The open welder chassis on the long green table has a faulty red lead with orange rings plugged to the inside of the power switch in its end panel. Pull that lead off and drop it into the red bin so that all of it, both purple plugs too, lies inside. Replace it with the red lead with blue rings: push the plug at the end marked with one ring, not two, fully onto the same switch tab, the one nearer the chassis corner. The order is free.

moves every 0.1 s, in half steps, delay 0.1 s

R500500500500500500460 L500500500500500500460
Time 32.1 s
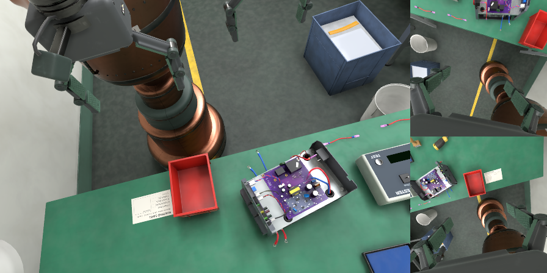C563 R457580310500600500402500479138e371527316 L517601364500600500402500479138e560546439

R504506498499500497460 L502504492500500500460e500498496
R511516490500498496460 L507510481500498500460e501502482
R521534480502496489460 L515518460500494500460
R532550470502494485460 L520526440500492500460
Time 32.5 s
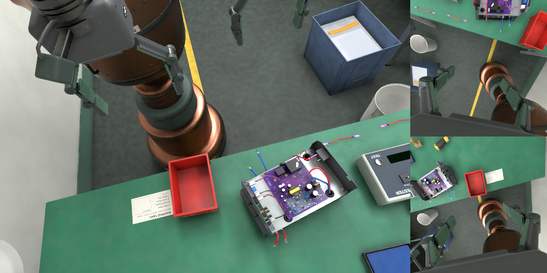C563 R458581309502600500402502478121e371527315 L518602362500600500402500478118e560546438

R544568461501492479460 L526538418500490500460
R554580453499490474460 L531546402500490500460
R559590449500488472460 L535552392498488499460
R561594446500488469460 L538554387498488499460e497564409
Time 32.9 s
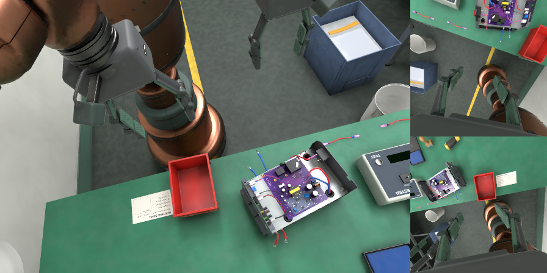C563 R464591304511599501404511474089e371535312 L522607351499600501404499474086e563559425

R564596445501488468460 L539554386499486497460e489552409
R565598446501488468460 L540554384498486499460e484542411
R564596445501488468460 L540554384497486498460e483528420
R563596447500488469460 L539556386497486498462e479524419
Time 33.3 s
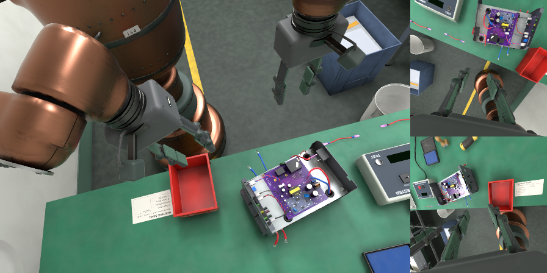C563 R476609294530595504410530467049e371550309 L529617329499600501406500465045e562570408

R558590451499490471460 L540554388497488498500
R553580462500492477465 L537550392497488498500
R545572476499494483500 L532552412497490498500
R539568489 L523556439497492498500
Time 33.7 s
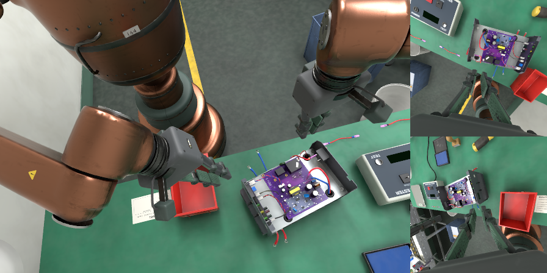C563 R486624286544590507418543462013e374566309 L536627310499600501409500459012e558575394

R536564498 L514554466
R536564503 L507550485
R532556505 L502534497
R525548506 L502520501
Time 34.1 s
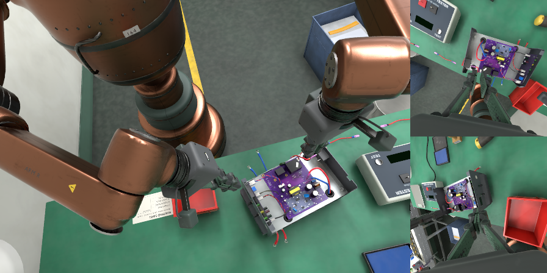C563 R493636285546588508420545461000e380574311 L538636303500600501410500456012e555579388

R515532502
hold
R502504501
hold
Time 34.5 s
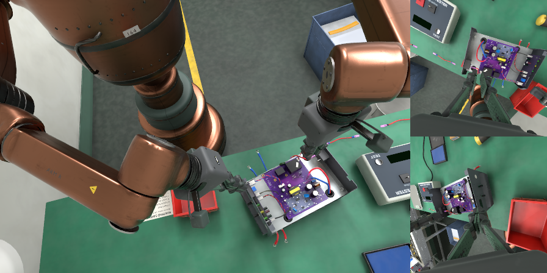C563 R495641285546588507420545461000e384578313 L538637303500600500410500456012e555580389

hold
hold
hold
L497498501
hold
R499498502
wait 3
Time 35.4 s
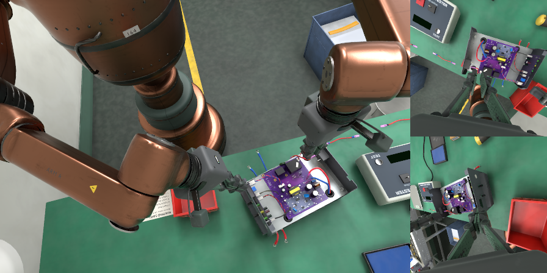C563 R495641286546588507420545461000e384577312 L538637304500600500410500456012e555580389

R503504499
R509516501
R514526504
R516532505
R512528503
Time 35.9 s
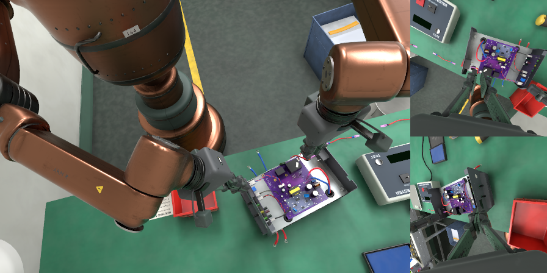C563 R497644286546588507420545461000e385579313 L538637303500600500410500456012e555580389

R514530504
R517532503
R517534503
R519536504
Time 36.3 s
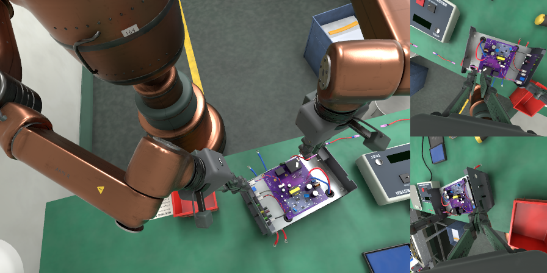C563 R497644286546588508420546461000e387580314 L537637304500600500410500457012e555580388

hold
R519538504
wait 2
L503514502
L500526507
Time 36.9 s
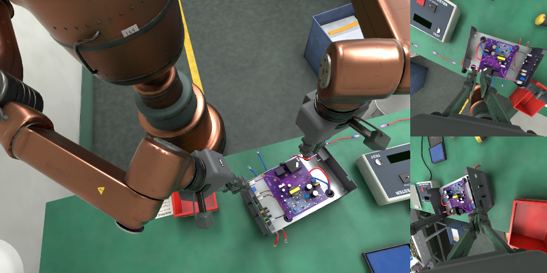C563 R497644286546588508420545461000e388580314 L537637304500600500410500456012e555580389

L499544513
L500552516
L502552515
R520538505 L503544511
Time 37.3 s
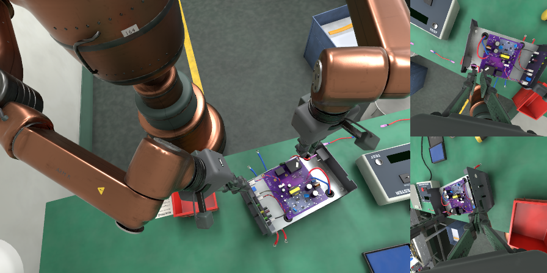C563 R497644286546588508420545461000e388580314 L536643307501600500410500456012e556582391

L503538507
L503534502
L504532498
L505530496
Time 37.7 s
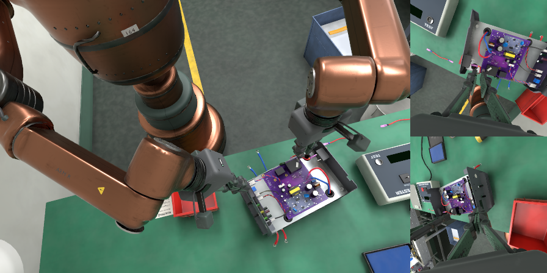C563 R497644286546588508420545461000e388580314 L536649308501600500410500456012e556584393

L505522496
hold
hold
hold
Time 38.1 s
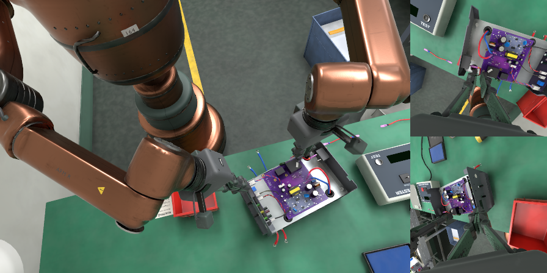C563 R497644286546588508420545461000e388580314 L536651308500600500410500456011e556586393

L505506499502500501489
hold
hold
hold
hold
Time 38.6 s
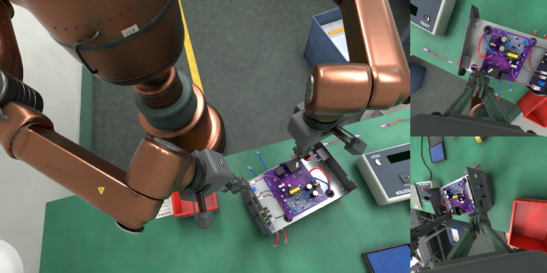C563 R497644286546588508420545461000e388580314 L536652308500600500410500456002e556586393

hold
hold
hold
hold
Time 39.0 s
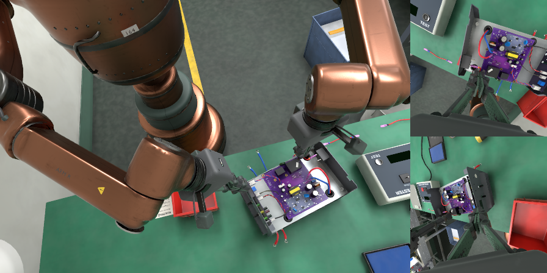C563 R497644286546588508420545461000e388580314 L536652308500600500410500456000e556586393

hold
L509508494
L511510493
L511510493
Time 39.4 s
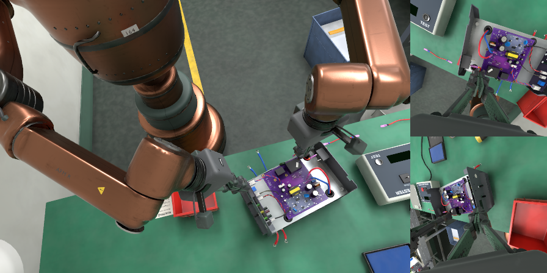C563 R497644286546588508420545461000e388580314 L536652308500600500410500456000e556586393

hold
hold
hold
L503496495499500502500
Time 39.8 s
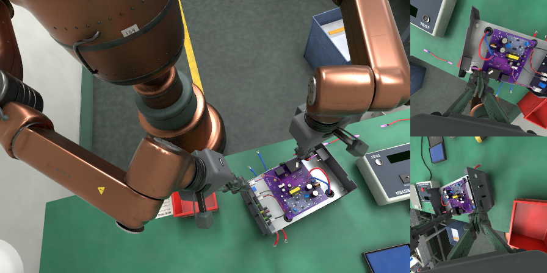C563 R497644286546588508420545461000e388580314 L537652308500600500410500456000e555586392

L501486494497500505500
L499482490493500515500
L497484486486500527500
L493488484483500536500
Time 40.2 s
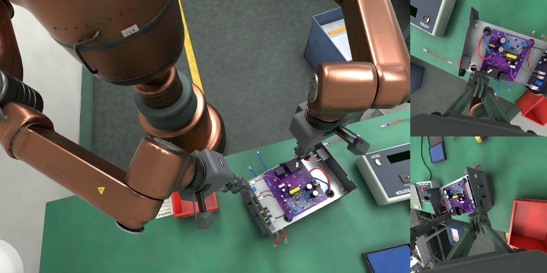C563 R497644286546588508420545461000e388580314 L536651308499600500410499457000e556586393

L491492483481500540500
L487494483481500535500
L482496480484500530500
L475496480
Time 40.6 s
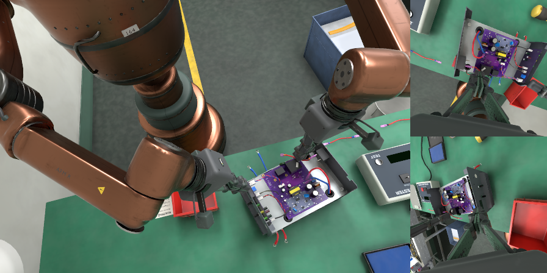C563 R497644286546588508420545461000e388580314 L535648306478597490413475458000e557588399

L467496478494502513500
L461494476
L454492475
L451490473
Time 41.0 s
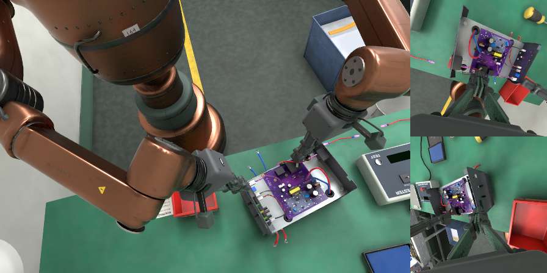C563 R497644286545589508420545461000e388579314 L533648305472595486415469457000e557590400

L446490470
L448490471
R519536504
hold
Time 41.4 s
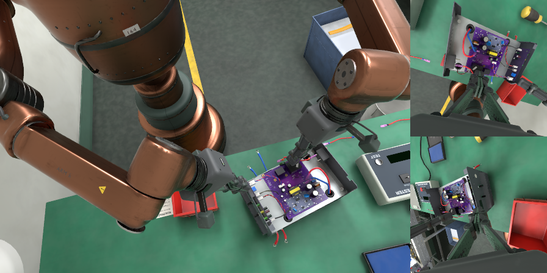C563 R497644286545589508420545461000e388579314 L527646301471594485415467458000e556590397

hold
R519538504
R520540505
R520540505498500499500
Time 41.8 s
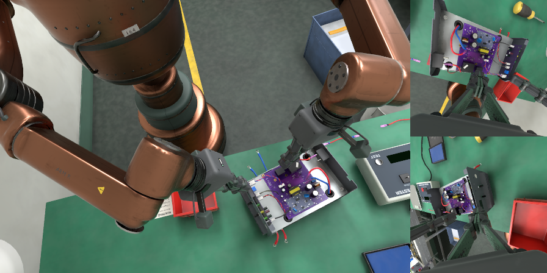C563 R497644286546588508420545461000e387580314 L525646300469594485415466459000e556591396

hold
hold
hold
L506504506496498495518
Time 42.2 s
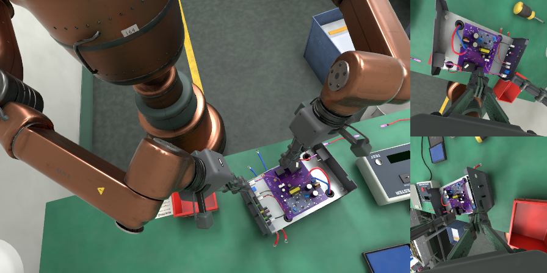C563 R497644286546588508420546461000e388580314 L525646301469594485415466459000e556591397

L503504514491498488500
L504502528485496479500
L501500538479496473500
L503500546475494471500
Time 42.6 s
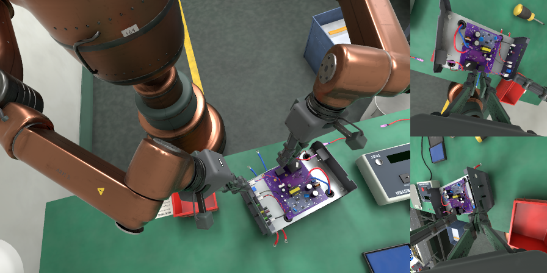C563 R497644286546588508420546461000e388580314 L525646303475595481414469460014e558589401

L502502548472494469500
L503506546473494467500
L503512542473494467500
L505522531475494468500
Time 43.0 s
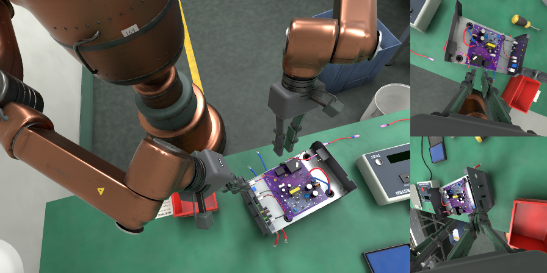C563 R497644286546588508420546461000e388580314 L525646312495594465410480460018e562582415

L508536521475494468500
L510550511476494469500
L513558506476494469500
L513556501479494473500
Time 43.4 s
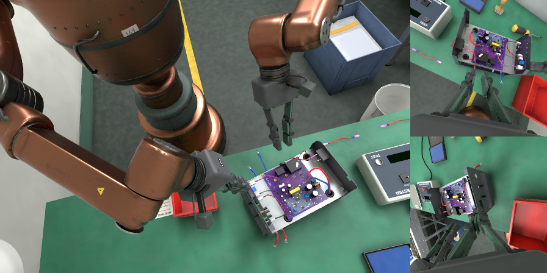C563 R497644286546588508420546461000e388580314 L525650316514586451409492459018e563580421

L511544497482496480500
L509528496489498487500
hold
hold
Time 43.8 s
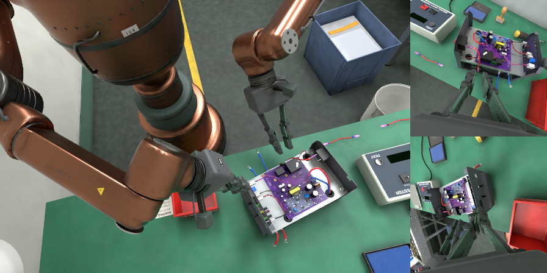C563 R497644286546588508420546461000e388580314 L526658317526577442410499457018e562587421

L505506499
hold
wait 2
L509514489
L513524482
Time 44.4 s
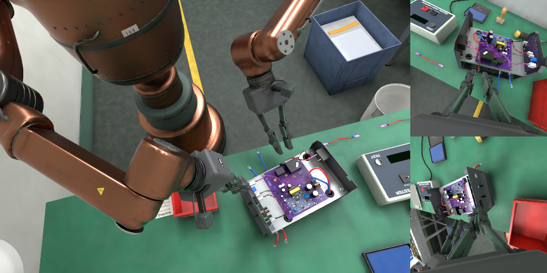C563 R497644286546588508420546461000e388580314 L526658317528577442410500457018e562587421

L516532477
L514534476
L514532476
L513530478
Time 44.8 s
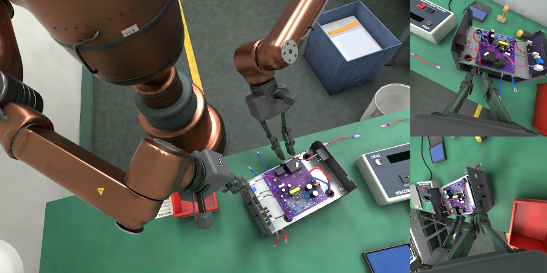C563 R497644286546588508420546461000e388580314 L528662314528577442410500457018e561590420

L512522484
hold
hold
hold
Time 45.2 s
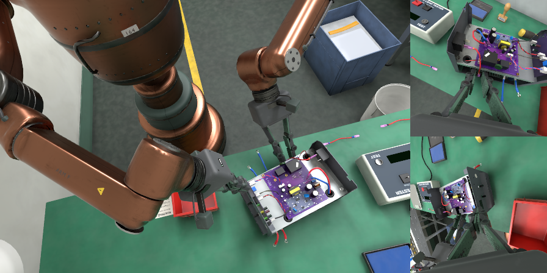C563 R497644286546588508420546461000e388580314 L529665311528577442410500457018e560593419

L504506498499500502482
hold
hold
L505504496
hold
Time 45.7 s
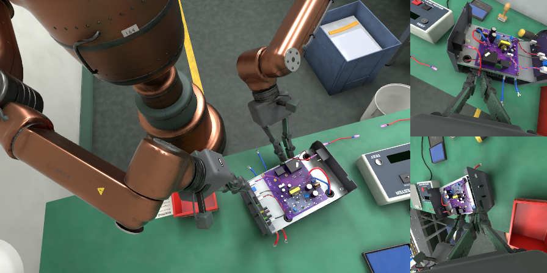C563 R497644286546588508420546461000e388580314 L529665311527576442410500457008e560593419

hold
hold
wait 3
L502496504
L498484511502500501500
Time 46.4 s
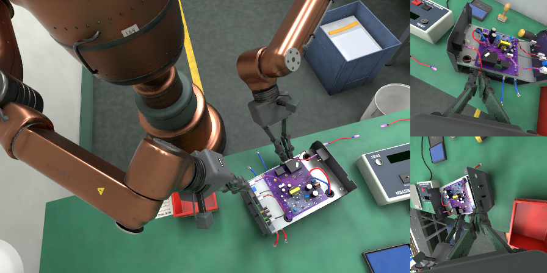C563 R497644286546588508420546461000e388580314 L529665311527576442410500457004e560593419

L497470512504502500500
L499462509506504501500
L501458503509508501500
L502456497512512503500
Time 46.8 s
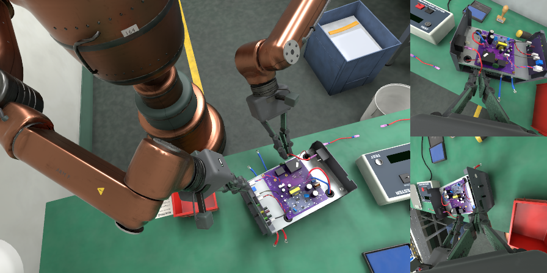C563 R497644286546588508420546461000e388580314 L527661313527577442409500458004e561589419

L503460490515520502500
L505466484518526501500
L502474480520534502500
L505480477521536504500
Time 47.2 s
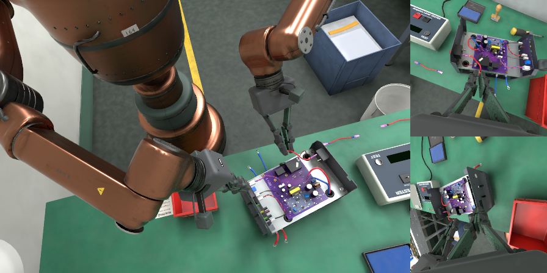C563 R497644286546588508420546461000e388580314 L527653313521582446405503468004e562582419

L504484470520538505500
L504490467519536504500
L502498466515534507500
L499502467511530505500
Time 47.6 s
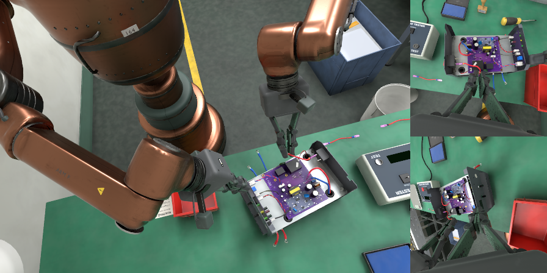C563 R497644286546588508420546461000e388580314 L527649309509588454401504489004e562578415

L496506472509524505500
L492508479505518503500
L491508488
hold
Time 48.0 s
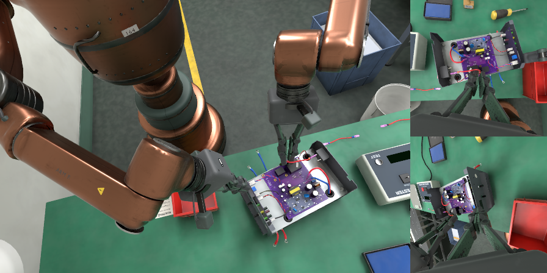C563 R497644286546588508420546461000e388580314 L526649304500591459400501504004e562580411

hold
L492500493
L485498491
L477494488
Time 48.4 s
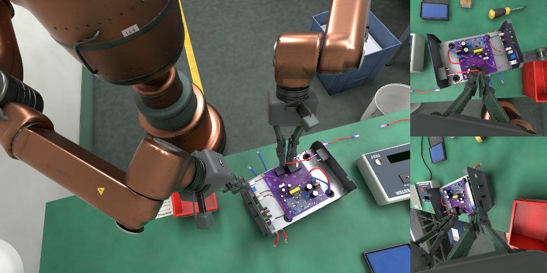C563 R497644286546588508420546461000e388580314 L525649304499591459400502505004e561581410

L473494486
L472490485
L468488483
L465486481
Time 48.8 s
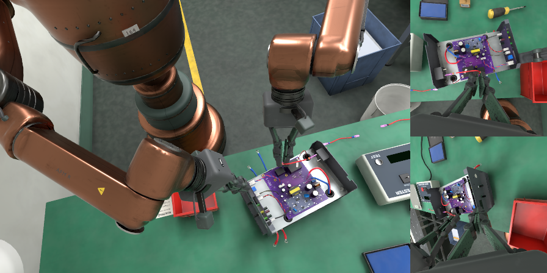C563 R497644286546588508420545461000e388580314 L523649303500592460400502504004e561582408

L460484481
R520538505 L456482480
L452480478
R519536504 L446480477
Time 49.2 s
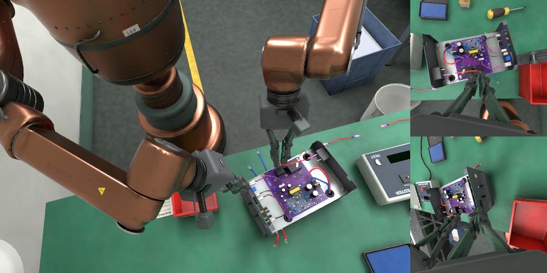C563 R497644286546589508420545461000e387580314 L521648303502592461400503503004e560582406

L445478476
L446478477
hold
R524534507
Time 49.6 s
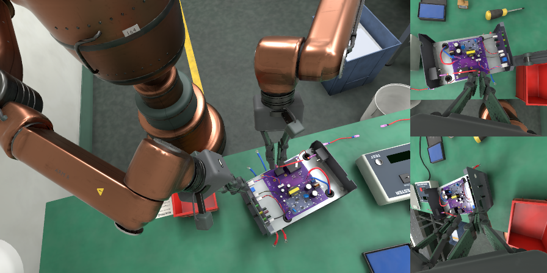C563 R496644285545589508419544461000e387579314 L519647301502592461400503502006e559583403

L464486485
R525532508
L475490487
hold
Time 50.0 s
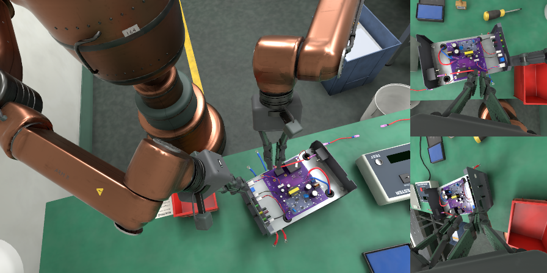C563 R496644285545589508420545461000e387579314 L518647301502592461400503502008e559583402

R519532507
hold
R514534504
R519536504
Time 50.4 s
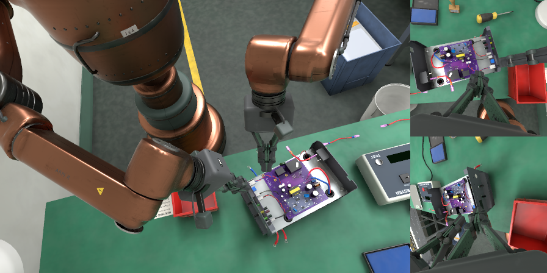C563 R497644286547588508420546461000e387580314 L512645299499591459400501506000e559583401

R520538505
R520540505
hold
hold
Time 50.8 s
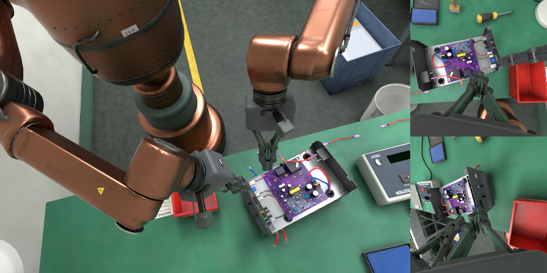C563 R497644286547588508420546461000e388580315 L513645300499591459400501506000e559583402

L499506495
L491506492
L491506492
L497506493
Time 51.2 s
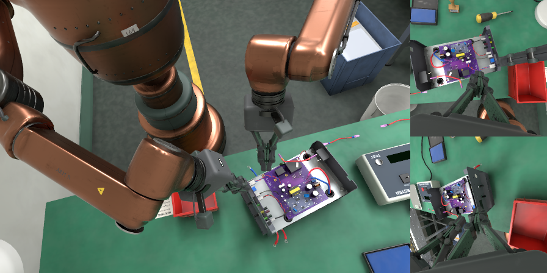C563 R497644286546588508420546461000e388580314 L512645299499591458400501506000e559583401

hold
hold
L510502499501484505516
L513500501504466512500
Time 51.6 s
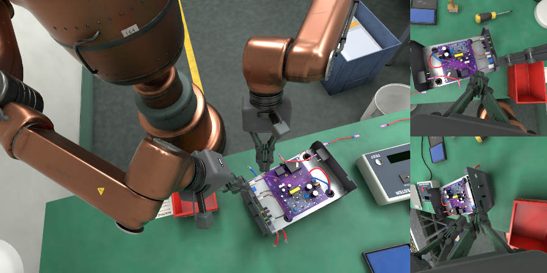C563 R497644286546588508420546461000e388580314 L511645299499591459400501506000e559584400

L519496504507442519500
L520494505510428522500
L522492506511420525500
L523492505509416527500
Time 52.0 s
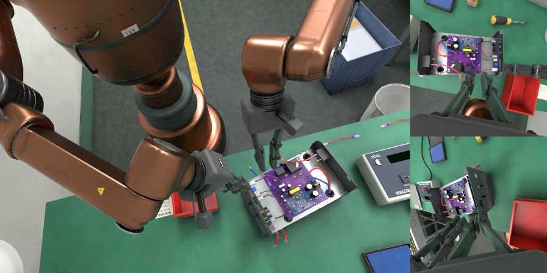C563 R497644286546588508420546461000e388580314 L513644300503593462404492473016e558584399

L524492507509416527500
L524494507509416527500
L524492507511416525500
L524494507512416526500
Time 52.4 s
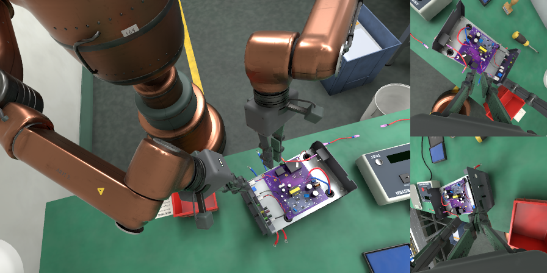C563 R497644286546588508420546461000e388580314 L516642302505595469431481430016e558584397

L522494506512416526500
L522494506509416527500
L522494506509414524500
L520496505510414522500e495512492
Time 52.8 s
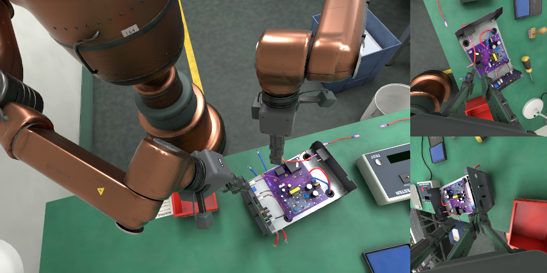C563 R497644286547588508420546461000e388580314 L519640303503597477476479405016e557585395

L519502504512414519500
L518504501511414516500
L516508500512414512500
L516508500513414510500
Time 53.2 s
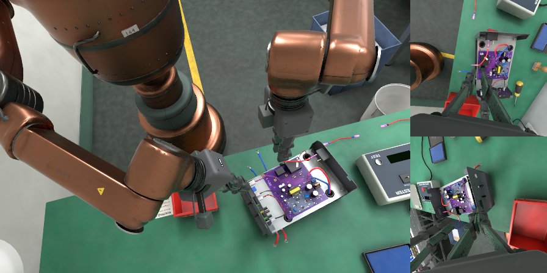C563 R497644286547588508420546461000e388580314 L522639305502599485528485405016e556587394

L513510498514414508500
L511514497515414507500
L512516496516414505500
L510518495517414503500
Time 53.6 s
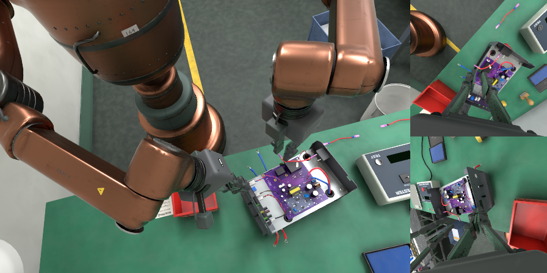C563 R497644286546588508420546461000e388580314 L523640305503600494571494430016e554588389

L509518496517412503500e483498466
L508520495518412501500e485492467
L509518496518412501500e488482469
L509518496518414501500e487490471
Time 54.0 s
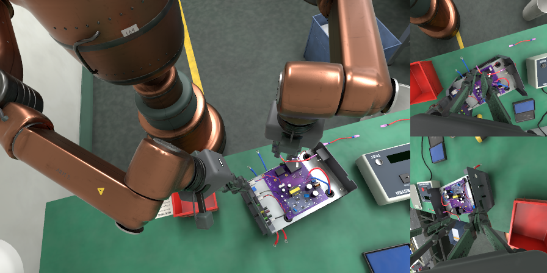C563 R497644286546588508420546461000e388580314 L524642305502600506597500474016e551588384

L509518496517414503500e490490478
L509516496515418502500e493488481
L509516496513428501500e494490487
L508512495511444502500e495496490
